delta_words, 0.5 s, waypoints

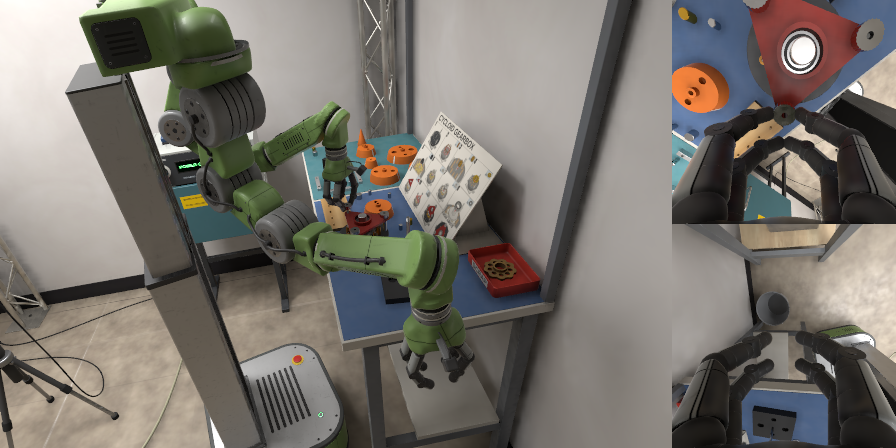R 110 628 454, 10 99 2, -98 10 -15, 25, tips 18 -20 146, 18 21 147, -18 21 147, -18 -20 147. L -50 628 1042, -1 100 0, -58 0 -81, 20, tips 19 18 146, 18 -18 146, -18 -6 142, -18 7 143. Base. Camera 759, -6 56 83, 99 11 0

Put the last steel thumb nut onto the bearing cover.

R right 0 tipaway 0i500500500m500500500r500500500 L down 11 tipaway 0 close 15t500489496i500515495m500504498r500496499 B500500500
